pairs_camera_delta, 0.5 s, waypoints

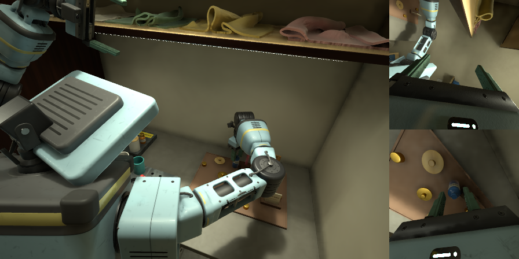R 203 130 983, -3 82 57, 77 -34 54, 43. L -192 -250 504, 91 40 2, 34 -75 -57, 110. Base. Camera 734, 3 -82 -57

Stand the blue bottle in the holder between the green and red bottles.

R: position x=-1 y=+18 z=+13 rotation rx=+0.1 ry=+0.0 rz=+0.0 | L: position x=+0 y=+0 z=+0 | base forward=+0 left=+0 turn_left=+0.0
